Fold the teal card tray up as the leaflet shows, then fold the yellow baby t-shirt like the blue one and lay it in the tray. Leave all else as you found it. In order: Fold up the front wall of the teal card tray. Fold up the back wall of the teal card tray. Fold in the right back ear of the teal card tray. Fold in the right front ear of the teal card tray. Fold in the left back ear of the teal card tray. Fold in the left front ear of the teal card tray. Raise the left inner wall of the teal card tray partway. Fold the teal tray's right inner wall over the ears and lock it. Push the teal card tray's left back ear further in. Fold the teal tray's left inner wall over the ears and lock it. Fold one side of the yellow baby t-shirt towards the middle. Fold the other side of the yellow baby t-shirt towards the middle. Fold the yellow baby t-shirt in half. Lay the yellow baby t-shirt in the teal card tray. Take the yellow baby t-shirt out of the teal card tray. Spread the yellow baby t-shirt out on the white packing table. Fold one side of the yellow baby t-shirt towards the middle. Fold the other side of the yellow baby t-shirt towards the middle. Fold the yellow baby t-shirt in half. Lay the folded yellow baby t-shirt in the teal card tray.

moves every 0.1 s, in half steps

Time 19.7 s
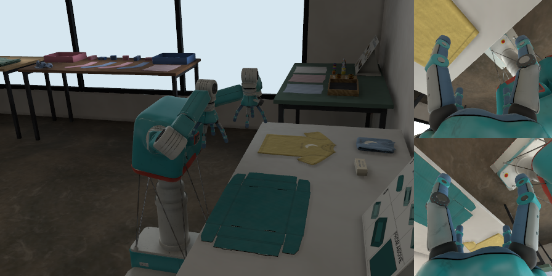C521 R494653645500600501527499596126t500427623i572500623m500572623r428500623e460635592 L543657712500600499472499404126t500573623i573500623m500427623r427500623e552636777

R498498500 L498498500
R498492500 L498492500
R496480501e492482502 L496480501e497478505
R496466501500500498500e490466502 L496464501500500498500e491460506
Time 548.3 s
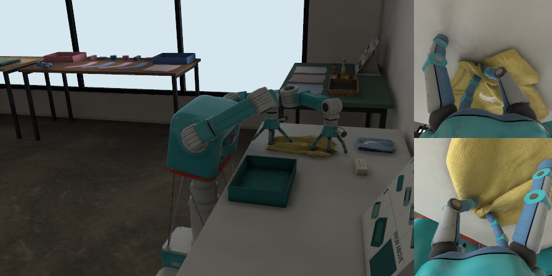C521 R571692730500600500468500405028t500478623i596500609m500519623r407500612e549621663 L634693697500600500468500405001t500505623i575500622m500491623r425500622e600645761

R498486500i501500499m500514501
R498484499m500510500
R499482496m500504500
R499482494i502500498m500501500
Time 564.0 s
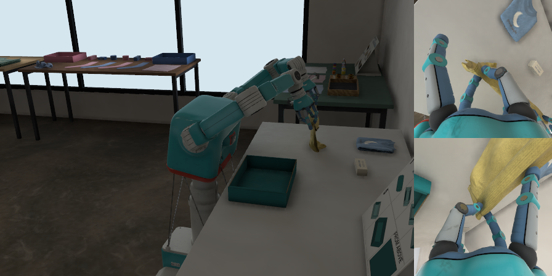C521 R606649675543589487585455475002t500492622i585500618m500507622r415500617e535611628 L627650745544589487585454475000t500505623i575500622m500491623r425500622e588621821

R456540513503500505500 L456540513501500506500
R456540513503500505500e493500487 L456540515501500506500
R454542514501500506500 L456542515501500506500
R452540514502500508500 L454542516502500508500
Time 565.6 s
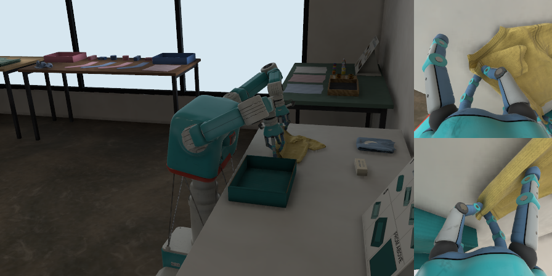C521 R571685686522597493593477473002t500491622i585500618m500506622r415500617e537618622 L592686755522597493593477472000t500505623i575500622m500491623r425500622e585629831

R475520508504500509500 L475520508502500508500
R477518506502500508500 L477518508502500508500
R481514505501500506500 L481514505502500508500e506514500
R483510506501500506500 L484512504502500508500e512526499
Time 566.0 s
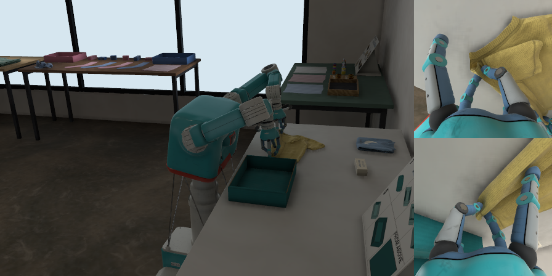C521 R566690687516598495594483472002t500491622i585500618m500506622r415500617e538619622 L587690757517598495594482472000t500505623i575500622m500491623r425500622e586631831

R488506503 L490506502e510522500
hold
hold
hold
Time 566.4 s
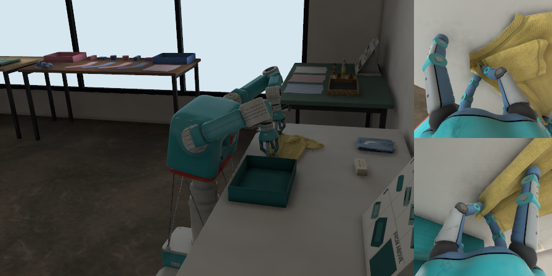C521 R565691687515599495595484472002t500491622i585500618m500506622r415500617e538620622 L586691757515599495595484472000t500505623i575500622m500491623r425500622e587633831

R495498503501500504500t500520486m500472477 L495498503500500502500t500478484
R489500505501500506500t500511492i503500498m500483487r498500498 L493500504501500504500t500489491i505500498m500519486r495500497
R484500504501500506500t500492499i507500495m500506498r496500497 L492500502501500506500t500510498i514500492m500496497r487500493
R484498504501500506500t500479501m500523501r491500493 L492498502501500506500t500523500i516500491m500479501r484500491
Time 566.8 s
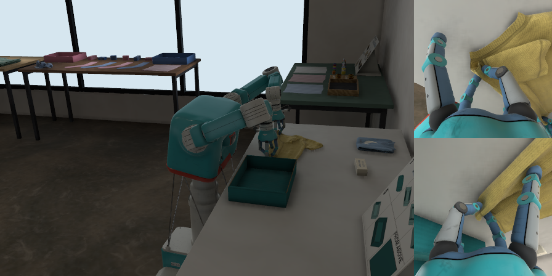C521 R563691688512599496595488472005t500489622i587500616m500507621r415500618e539620622 L585692757512599496595487472002t500507622i580500619m500492621r420500620e587633831

R486498503503500505500t500477501i509500492m500527502r490500492 L492498502503500505500t500527501i514500491m500475502
R489498505503500505500m500523502 L492498502501500506500i510500492r491500493
R488498503501500506500t500494500m500510501r494500495 L492498502501500506500t500508500m500490500r494500495
R486496503501500506500r494500495 L493496504501500506500t500501500m500497500
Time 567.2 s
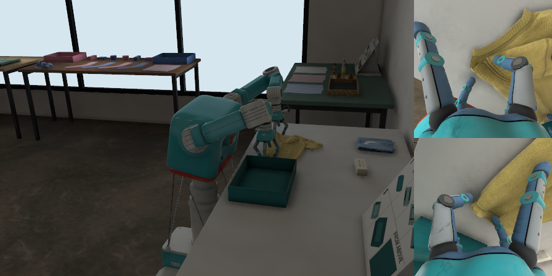C521 R560691689507600498596492471052t500467623i592500612m500532623r408500612e539621622 L583692758508600497596492472051t500533623i594500610m500469623r406500611e588634831

R487496505501500506500t500501500r497500497 L490496502501500506500i503500497
R489494505501500504500r498500498 L492496502501500506500i502500498r499500499
R489494505501500504500 L494494501
R490494502 L494492501500500502500
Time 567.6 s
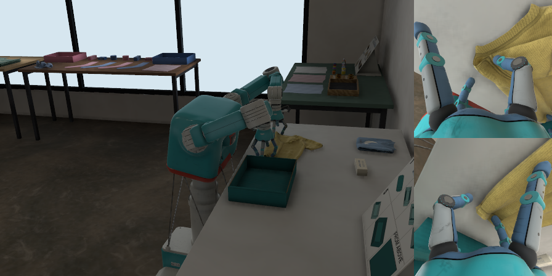C521 R558691689504600499596496472051t500468623i592500612m500532623r405500609e539621622 L582691758504600498596496471051t500532623i594500611m500468623r404500609e588634831

R494490501 L496490501r499500499
R496486501 L499486502i502500498
R496480501 L499480502
R498476500 L499476502
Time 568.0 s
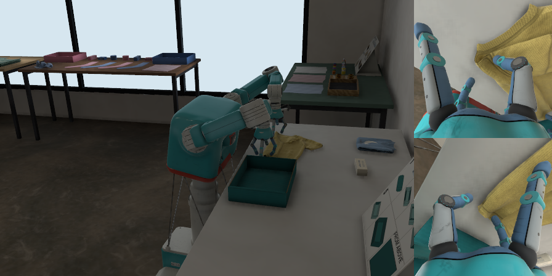C521 R557689690503600499596497472051t500468623i592500612m500532623r404500609e538620621 L582689759503600498596496471051t500532623i593500612m500468623r405500610e587633831

R498472500 L500472502i502500498
R500470500 L500470502
R503466497 L506468499i502500498
R511464493e487484497 L513466495i502500498
